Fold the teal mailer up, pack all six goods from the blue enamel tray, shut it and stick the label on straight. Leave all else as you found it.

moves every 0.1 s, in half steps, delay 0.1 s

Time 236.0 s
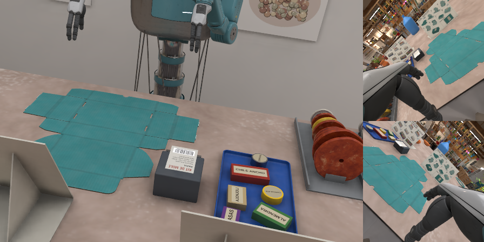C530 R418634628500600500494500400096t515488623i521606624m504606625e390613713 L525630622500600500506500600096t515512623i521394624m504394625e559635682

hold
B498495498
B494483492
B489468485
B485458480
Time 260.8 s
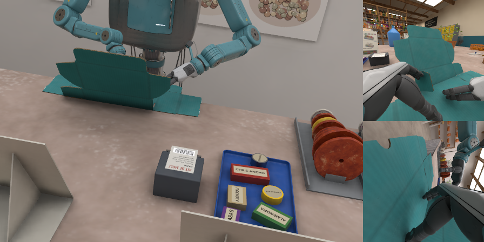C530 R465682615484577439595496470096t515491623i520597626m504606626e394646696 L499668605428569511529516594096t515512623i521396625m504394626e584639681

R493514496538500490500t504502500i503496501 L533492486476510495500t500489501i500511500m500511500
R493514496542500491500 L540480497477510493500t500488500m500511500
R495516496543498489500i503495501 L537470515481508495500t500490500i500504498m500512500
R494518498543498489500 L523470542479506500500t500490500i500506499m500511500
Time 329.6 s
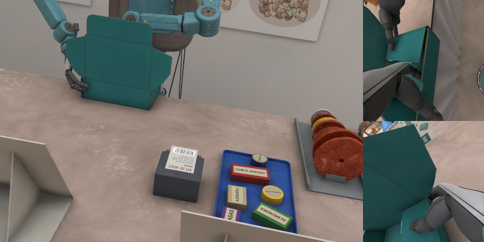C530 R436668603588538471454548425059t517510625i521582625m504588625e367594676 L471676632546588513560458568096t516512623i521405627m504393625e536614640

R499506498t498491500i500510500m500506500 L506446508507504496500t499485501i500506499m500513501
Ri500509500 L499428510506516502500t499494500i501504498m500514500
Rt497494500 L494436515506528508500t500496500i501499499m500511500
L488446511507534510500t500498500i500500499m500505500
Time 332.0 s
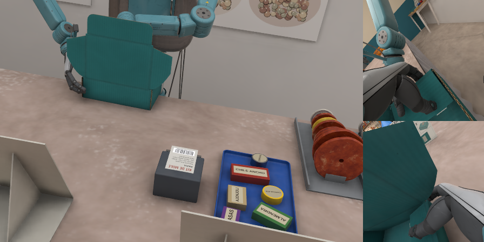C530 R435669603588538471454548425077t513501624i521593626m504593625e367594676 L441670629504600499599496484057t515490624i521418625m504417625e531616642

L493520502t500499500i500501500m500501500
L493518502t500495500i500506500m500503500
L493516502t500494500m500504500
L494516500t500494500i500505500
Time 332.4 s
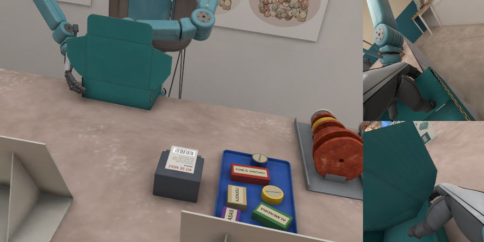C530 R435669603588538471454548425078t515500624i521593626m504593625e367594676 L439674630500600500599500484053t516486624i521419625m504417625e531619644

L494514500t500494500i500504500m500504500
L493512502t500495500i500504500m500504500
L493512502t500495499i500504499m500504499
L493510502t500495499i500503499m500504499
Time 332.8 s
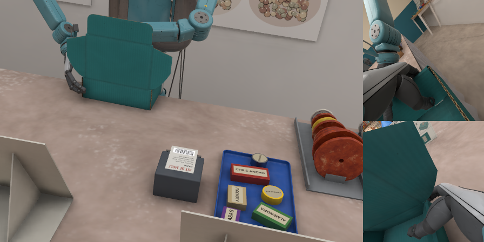C530 R435669603588538471454548425078t515500624i521593626m504593625e367594676 L438676630500600500599500484042t516481624i521425625m504422625e529620644

L493508502t500495500i500503500
L493508502t500496500i500502500m500502500
R498498499500498500500 L494508500t500496500m500502500
R490492499500490500500 L493504502t500496499i500503499m500503500
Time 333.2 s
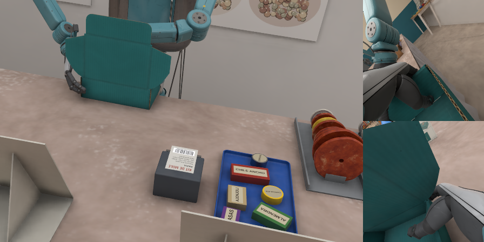C530 R435669603588538471454548425078t515500624i521593626m504593625e367594676 L437678630500600500599500484034t516477624i521429625m504426624e527621645

R483490501498484499500 L493498504i500503500
R481492503498482499500 L493496504t500495499i500504500m500502500
R481494503500480500500 L493494504t500494499i500504500m500502500
R482496503500478500500 Lt500493499i500505499m500503500
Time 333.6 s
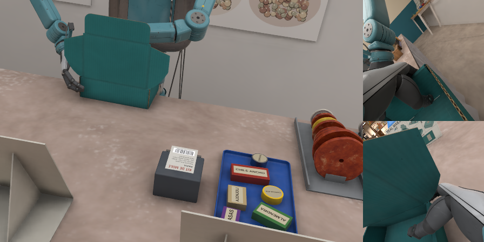C530 R433667603590538479462547421078t515500624i521593626m504593625e365595679 L435678631500600500599500484031t516475623i521430625m504428625e526621646

R484498504500478500500e492528523 Lt500491499i500506499
R484498506499480502500e495532519 Lt501490498i500507498m500504499
R484498506499480502500e495526517 Lt501490498i499508498m500504499
R491500504500488500500 Lt501490497i499508498m500505499
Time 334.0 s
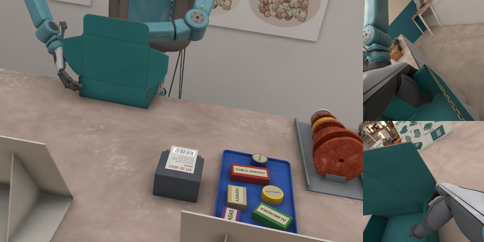C530 R429666605592539494475547415078t515500624i521593626m504593625e363600684 L435678631500600500599500484025t516471623i521432625m504431625e526620646

Lt501490497i499508498
Lt501488497i500509498
L500500500t501487497i500510498m500504499
Lt501486496i500510498m500505499
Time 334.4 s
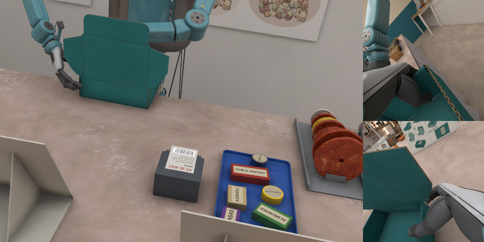C530 R428666605592539499479547414078t515500624i521593626m504593625e363602685 L435678631500600500599500484022t516470623i521434624m504433624e526621645

Lt501484495i500512497m500506498
Lt502483495i499513497
Lt502481494i499513496m500507498
hold
Lt502479493i500515495m500507498
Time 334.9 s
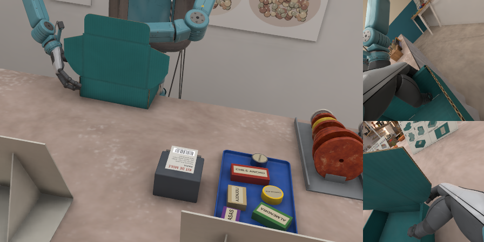C530 R428666605592539499479547414078t515500624i521593626m504593625e363602685 L435678631500600500599500484021t516470624i521435625m504434624e526621645

Lt502478493
Lt502477492i499515495m500508498
Lt502476491i499516494m500508497
hold
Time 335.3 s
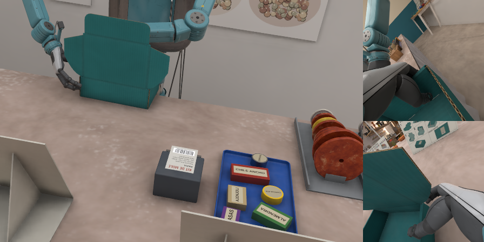C530 R428666605592539499479547414078t515500624i521593626m504593625e363602685 L435678631500600500599500484020t515470624i521435625m504434625e526621645

Lt503474490i499517494
hold
Lt503473490i499519494m501510497
Li500520493
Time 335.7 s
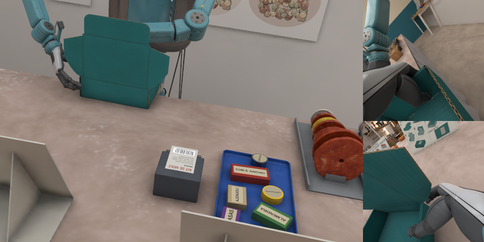C530 R428666605592539499479547414078t515500624i521593626m504593625e363602685 L435678631500600500599500484016t515467623i520436624m504435624e526621645

Lt503475490i500519493m501510497
Lt503476489i499519493m500509497
Lt503477489i499518493m500508497
Lt503475488i499519492m500509496
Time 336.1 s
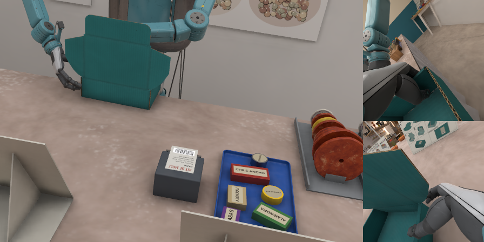C530 R428666605592539499479547414078t515500624i521593626m504593625e363602685 L435678631500600500599500484004t516460622i521442624m505441623e526621645

Lt504473487i499520491m500510496
Lt504472486i499521491
Lt504471485i499522490m501510496
Re500512506 Lt504469484m501510496
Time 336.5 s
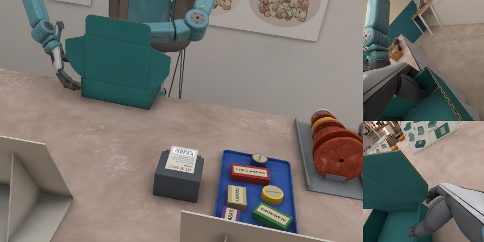C530 R428666605592539499479547414078t515500624i521593626m504593625e363602685 L435678631500600500599500484003t516461622i523443624m504442624e526621645

Re500524515
Re501530517
Re501532517
Re503534518
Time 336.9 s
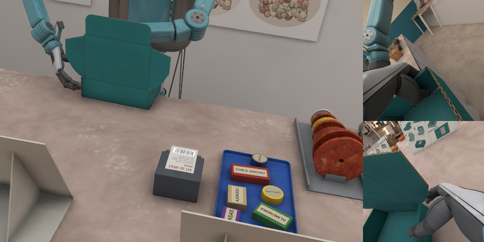C530 R428666605592539499479547414078t515500624i521593626m504593625e363606687 L435678631500600500599500484003t516461623i523443624m505442624e526621646

Re505538520
Re509540519
Re511540520
Re515542519
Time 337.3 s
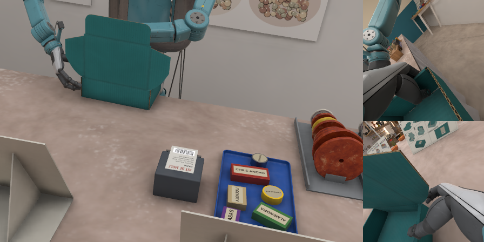C530 R428666605592539499479547414078t515500624i521593626m504593625e364614692 L435678631500600500599500484003t516461623i523443624m505442624e526621645

R500500500e517546519
Re522546519
Re527546516
Re531548515
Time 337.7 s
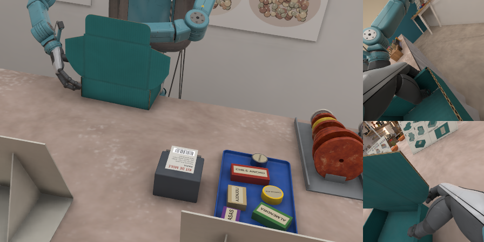C530 R428666605592539499479547414078t515500624i521593626m504593625e367624696 L435678631500600500599500484003t516461623i523443624m505442624e526621645

Re535550514
Re542550512
Re547548509
Re548544505 Li496522489m500511495
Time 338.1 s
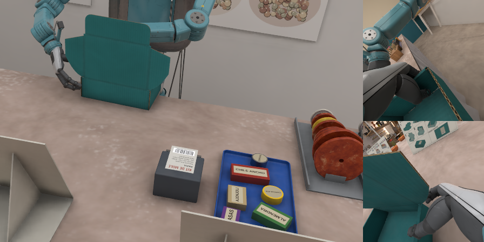C530 R428666605592539499479547414078t515500624i521593626m504593625e375634699 L435678631500600500599500484003t516461623i523443624m505442624e526621645

hold
hold
hold
R498496501497504510500
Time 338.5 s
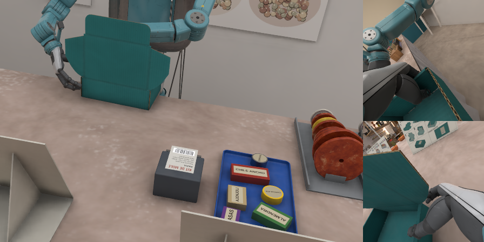C530 R428666605592539499479547414078t515500624i521593626m504593625e381640700 L435678631500600500599500484003t516461623i522443624m504442624e526621645

R496494505496508520500
R496492507495510524500e491500516
R498492508495512524500
R498494508495512524500
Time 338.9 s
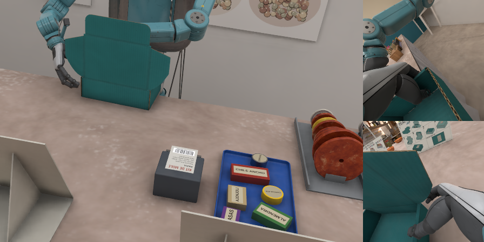C530 R427666606586551492468541415078t515500624i521593626m504593625e379639702 L435678631500600500599500484003t516461623i522443624m504442624e526621645

R498494508495510524500
R498492508495510524500
R498492508496512522500
R500494508496512522500
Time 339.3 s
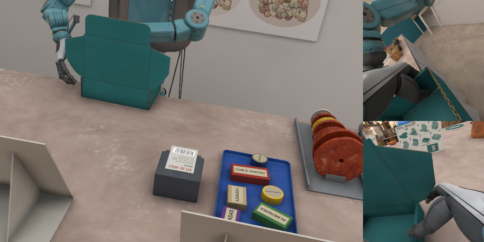C530 R426664608574565483454531417078t515500624i521593626m504593625e378640705 L435678631500600500599500484003t516461623i522443624m504442624e526621645

R500500506497508518500
R501510504499504510500
R499518502 Lt503476489i498517492m501508496
R499522502 Lt501492497i499506498m500503499
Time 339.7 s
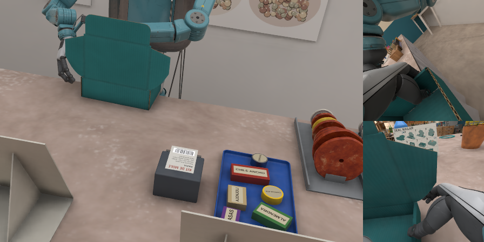C530 R425665608566572478447524419078t516500624i521593626m504593625e380641706 L435678631500600500599500484003t516461623i522443624m504442624e526621645

R499524502t498501500 Lt500501500i500499500m500499500
R502518501t495503501 Lt500501500i500499500
Rt493505501 L496496499t500501500i500498500m500498500
R504512499t491507501 Lt500501499i500498500m500497500
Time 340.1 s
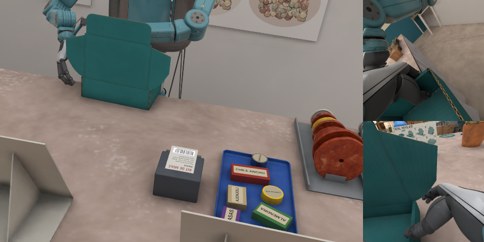C530 R425668609567571478447525419082t521496624i521593626m504593625e380641707 L435678631500600500599500484008t516464623i522442625m504441624e526621646

R502508499t491507500 Lt500506500i500494500m500494500
R502506501t490507500 Lt500508500i500494500
R502506501t490507500 Lt499506501i500495501m500497501
R502508501t491507500 Lm500498501
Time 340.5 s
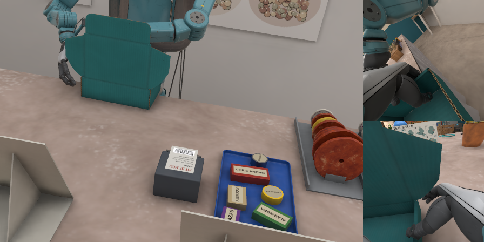C530 R426668608567571478447525419080t518498624i521593626m504593625e381642706 L435678631500600500599500484020t516470623i522436625m504435624e525621646

R502504499t491507500
R507484498t491507500 Lt500501501i499500500
R511464497t492507500
R509468498
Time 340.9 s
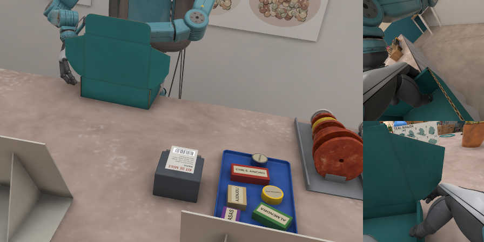C530 R428664608566572478447525419074t509504624i521593626m504593625e381642704 L434678631500600500599500484024t515473624i521434625m504434625e525621646

Rt504498500
R500496500t506495500
Rt506495500
hold
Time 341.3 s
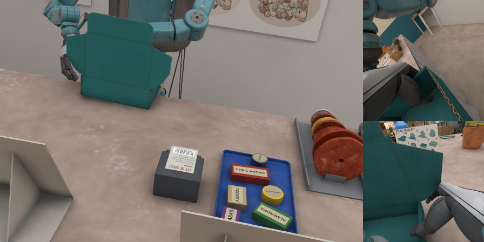C530 R428662608566572478447525419076t513502624i521593626m504593625e381641704 L434678631500600500599500484024t515473625i521434625m504434625e525621646

hold
R456506508 Lt500494500i500505500m500505500
R417512514499498502500t500503500i500498500m500497500
R423508516496490507500t500509500i500492500m500492500 Lt500494500i500505500m500505500
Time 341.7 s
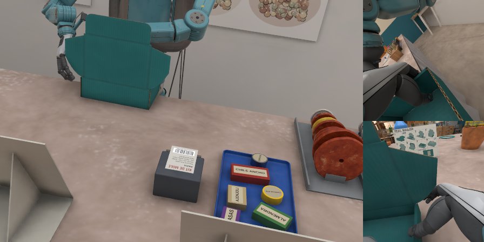C530 R422663609566572478447524419077t515501624i521593626m504593625e379640705 L435678631500600500599500484019t515470625i521437626m504436625e525621646

R449502512493480510500t500502500i500499500m500499500 Lt500494500i500506500m500505500
R468498510492474514500t500512500i500494500m500497500 Lt500495500i500506500m500505500
R477494508491470516500t500502500i500498500m500498500e465466505 Lt500494500i500506500m500506500
R481492509489468518500t500504500i500496500m500495500 Lt500498499i500502499m500501499
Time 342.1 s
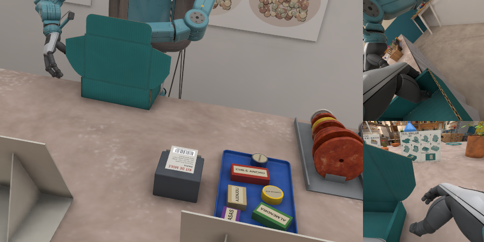C530 R412664612563576484458516410063t515510624i521587626m504588625e370634711 L434678631500600500599500484008t515465625i521442626m504441626e525621646

R481492509489468518500t500501500i500496500m500495500 Lt502484493i499510495m500505497
R484492512489468518500t500509500i500495500m500498500 Lt504470486i499519491m500509495
R486490513491468516500t501524497i500485499m500493499 Lt505462479i498525487m501512493
R485490515491468516500t500503500i500498500m500498500 Lt505464480m501512494
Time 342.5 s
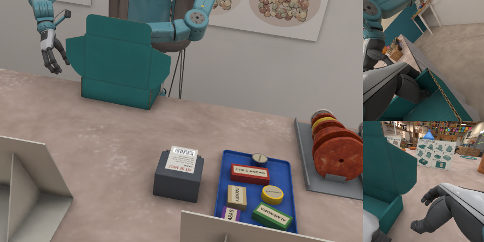C530 R408662614555583492480504402052t515516624i521581626m504583625e364628712 L435678631500600500599500484004t516462624i523444625m504443625e525621645

R485490515489468518500t500492500i500503500 Li496524488
R487492517489468518500
R489490518489468516500
R491490518491470516500t500497500
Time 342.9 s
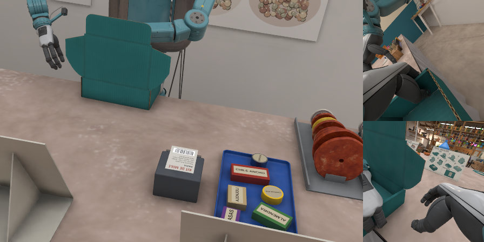C530 R404660618545589497504495400052t515514624i521581625m504581625e360622713 L434678631500600500599500484003t515461624i521444625m505443625e525621646

R491490518491470518500
R493490519489468518500
R493490519489468516500
R495490519491468516500 L504500493
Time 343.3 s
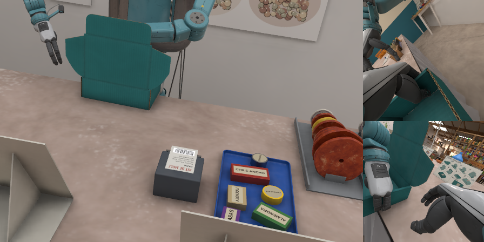C530 R402658622533594499528489405054t515512624i521581625m504581625e358618714 L434678631500600500599500484003t515461624i521444625m505443625e525621646

R494488521491468518500 L511500484500498500500
R494490521489468516500 L519500470500496500500
R494490521489468516500 L521498462500494500500
R494490521491468516500 L514498473
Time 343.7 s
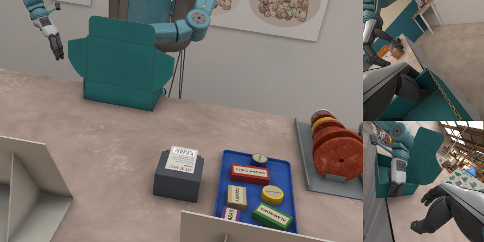C530 R400656626522598498551486415054t515512624i521581625m504581625e356615715 L437678627500600500599500486003t515461624i521444625m505443625e527621645

R494490521491468518500
R496490522489468518500
R496490522489470516500
R493492523491470516500
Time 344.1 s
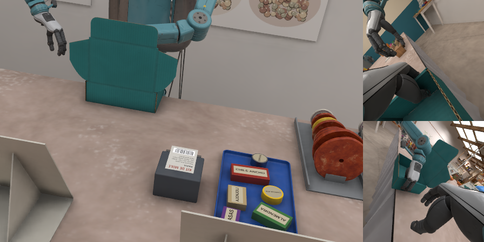C530 R399654631510599493571488431054t515512624i521581625m504581625e354612717 L438678624500600500599500487003t515461624i521444625m505443625e528620645

R493492523491468518500
R494490521491468518500
R494490521491468516500
R494490521489468516500
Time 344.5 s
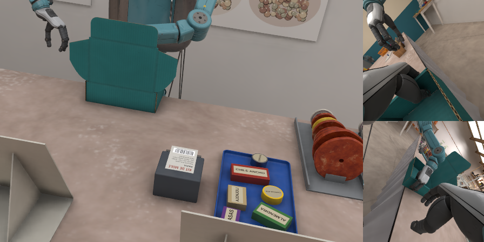C530 R397652635499599487587494450054t515512624i521581625m504581625e353608718 L438678624500600500599500487003t515461624i521444625m505443625e528620645

R494492521489472516500
R498496514495482511500
hold
R500500500
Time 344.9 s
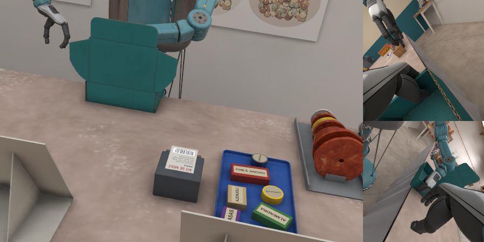C530 R396651639493598481594500466054t515512624i521581625m504581625e351605720 L438678624500600500599500487003t515461624i521444625m505443625e528620645

hold
hold
hold
B503503500
B510510500
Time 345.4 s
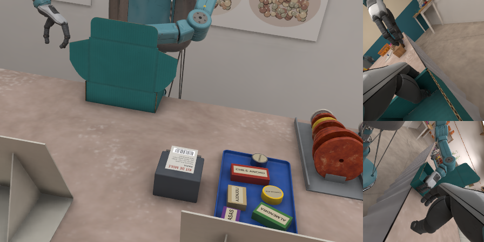C530 R396651639493598481594500466054t515512624i521581625m504581625e351605720 L438678624500600500599500487003t515461624i521444625m505443625e528620645

B520519500
B530528500
B537535500
B540539500
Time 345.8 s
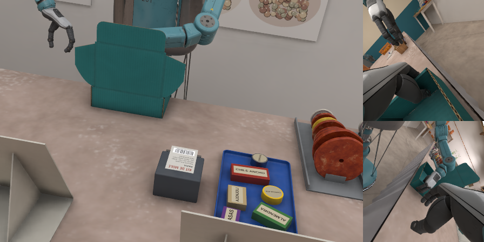C530 R404651627493598481594500466054t515512624i521581625m504581625e358605711 L447678613500600500599500487003t515461624i521444625m505443625e534620635

B541540500
B539538501
B534533501
B527526500
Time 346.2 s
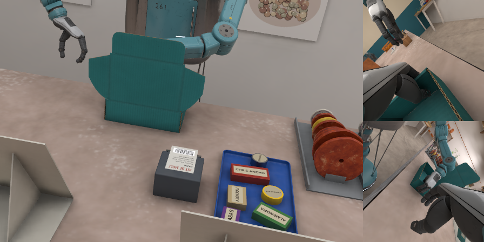C530 R421651604493598481594500466054t515512624i521581625m504581625e376605686 L463678590499600500599501487003t515461624i521444625m505443625e552620611

B517517500
B507507500
hold
hold
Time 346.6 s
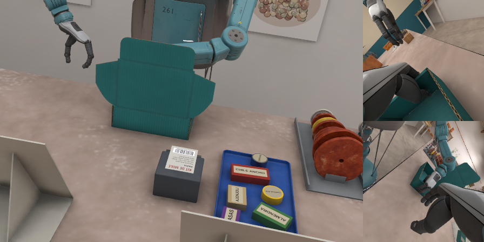C530 R425651599493598481594500466054t515512624i521581625m504581625e380605680 L467678585499600500599501487003t515461624i521444625m505443625e556620605

hold
hold
hold
hold
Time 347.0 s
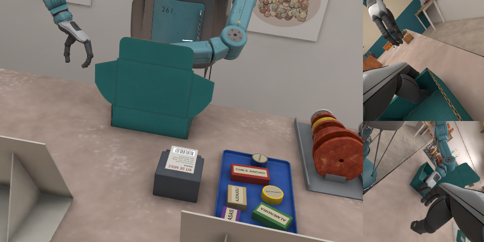C530 R424651600493598481594500466054t515512624i521581625m504581625e380605681 L467678585500600500599500487003t515461624i521444625m505443625e556620606

L500500500t504471486i499521490m500510495
Lt501488496i500508497m500504498
Lt500501500i500499500m500499500
Lt500501500
Lt500501500i499498500m500498500
Lt500501500i499498500m500498500
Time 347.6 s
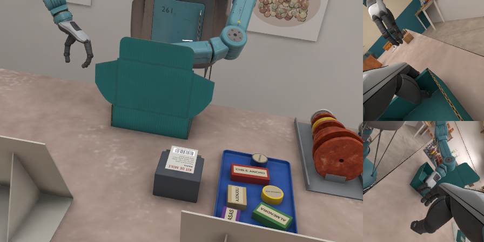C530 R424651600493598481594500466054t515512624i521581625m504581625e380605681 L467678585500600500599500487008t515464624i521442626m504441625e556620606

Lt500505500i500495500m500495500
Lt500511500i500491500m500490500
Li501492500m500493500
Lt500506500
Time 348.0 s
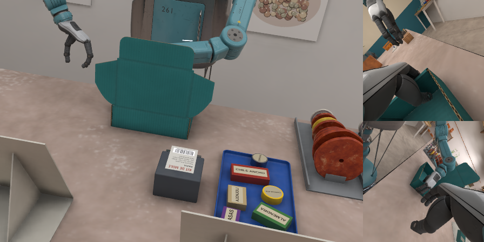C530 R424651600493598481594500466054t515512624i521581625m504581625e380605681 L467678585500600500599500487022t515471624i520435625m504434625e556620606

hold
hold
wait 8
L500496500
L500460500
